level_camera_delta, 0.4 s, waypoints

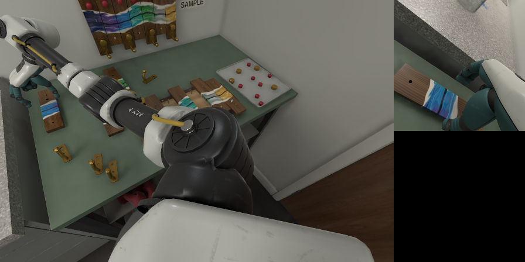R -515 472 442, -2 100 -1, -84 -2 -55, 71, tips 15 3 125, 23 89 126, 6 89 126, -10 40 66, -21 39 60. Base. Head -79 54. Camera 531, 6 82 57, 100 -8 0

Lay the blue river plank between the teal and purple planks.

R499542499500500500489t500505500i500494500m500492500r500500500l500500500 B500500500 E501500
